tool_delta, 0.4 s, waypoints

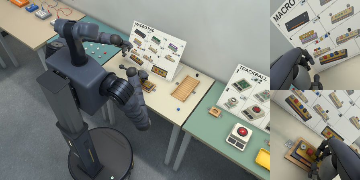R 28 1205 1031, 1 100 1, 60 -2 80, 10, tips 18 29 106, 18 65 105, 7 44 74, -10 40 64, -21 39 59. L -66 1122 1225, 0 100 0, -47 0 -88, 17, tips 17 -24 107, 17 -69 108, 7 -43 74, -10 -41 66, -21 -39 59. Base. Camera 1236, -1 78 62, 100 1 0

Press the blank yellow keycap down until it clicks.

R500498512502499500501t500500500i499501505m500500500r500500501l500500500 L500499500500500500501t500500500i500500500m500500500r500500500l501500500 B500500500
